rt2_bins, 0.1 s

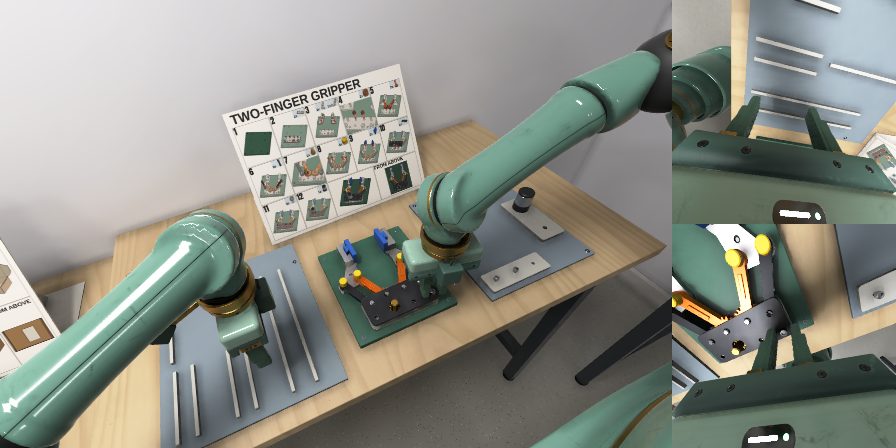R 402 -57 49, 1 0 -100, -24 -97 0, 20. L 421 248 100, 0 1 -100, 100 -1 0, 64. Base. Camera 161 178 556, 67 -20 -72, -39 -92 -10

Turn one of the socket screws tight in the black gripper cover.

0 128 128 128 128 128 173 208 128 128 128 128 128 128 106 128 128 128
